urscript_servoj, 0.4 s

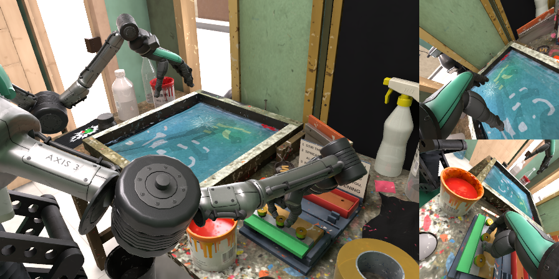R joints 58 47 -51 52 102 -86 -100, 523 -351 80, 0 2 -100, -6 100 2, 8, tips 15 30 124, 15 63 125, 6 43 71, -10 40 64, -21 39 58. L joints 38 7 -18 107 5 -99 20, 556 125 234, 0 0 -100, -100 0 0, 96, tips 15 12 123, 21 -106 124, 4 -106 125, -13 -107 122, -28 -104 102. Torso joints 259. Base. Camera 118 -705 597, 48 72 -51, 81 -58 -7
servoj([1.0039, 0.8158, -0.8834, 0.8994, 1.7883, -1.5068, -1.7505]) # right
rq_move(234) # right
set_thumb([0.015, 0.030, 0.124]) # right
set_index([0.015, 0.063, 0.125]) # right
set_middle([0.006, 0.043, 0.071]) # right
set_ring([-0.010, 0.040, 0.064]) # right
set_little([-0.021, 0.039, 0.058]) # right
servoj([0.6588, 0.1250, -0.3184, 1.8613, 0.0890, -1.7316, 0.3444]) # left
rq_move(0) # left
set_thumb([0.015, 0.012, 0.123]) # left
set_index([0.021, -0.106, 0.124]) # left
set_middle([0.004, -0.106, 0.125]) # left
set_ring([-0.013, -0.107, 0.122]) # left
set_little([-0.028, -0.104, 0.102]) # left
set_torso([0.259])
set_base([0.000, 0.000, 0.0000])

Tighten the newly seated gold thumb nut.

servoj([0.7725, 1.0839, -0.8462, 1.3500, 1.7885, -0.9697, -1.0302]) # right
rq_move(255) # right
set_thumb([0.016, 0.041, 0.121]) # right
set_index([0.017, 0.053, 0.122]) # right
set_middle([0.007, 0.043, 0.067]) # right
set_ring([-0.010, 0.040, 0.059]) # right
set_little([-0.020, 0.040, 0.055]) # right
servoj([0.6599, 0.1249, -0.3180, 1.8601, 0.0894, -1.7315, 0.3441]) # left
set_base([0.000, 0.000, 0.0002])
